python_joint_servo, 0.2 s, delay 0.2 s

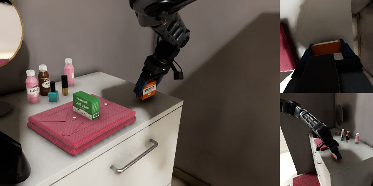R joints -22 72 110 88 135 66 97, 901 -196 831, 42 1 -91, 1 -100 -1, 84. Torso joints 422. Camera 434 451 1139, 56 -74 -38, -78 -63 6
arm.servo_j([-0.382, 1.264, 1.924, 1.543, 2.355, 1.144, 1.685])
arm.gripper.move(0.084)
torso.move(0.422)

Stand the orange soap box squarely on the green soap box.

arm.servo_j([-0.421, 1.308, 1.858, 1.658, 2.324, 1.355, 1.454])
arm.gripper.move(0.074)
